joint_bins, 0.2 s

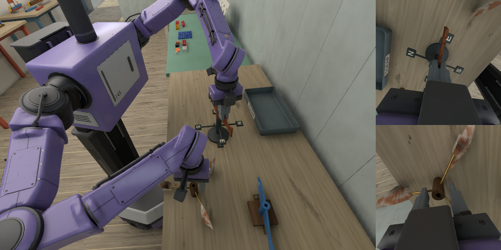R joints 66 65 107 120 -65 -111 -10, 433 -244 857, 0 0 -100, 99 17 0, 44. L joints 122 9 58 88 -31 -82 27, 488 -7 949, 0 0 -100, -87 -50 0, 4. Torso joints 704. Base. Camera 529 -489 1402, -24 65 -72, 96 26 -8

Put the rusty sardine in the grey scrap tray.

128 128 128 128 128 128 128 119 137 130 136 122 143 109 131 1 128 128 128 128
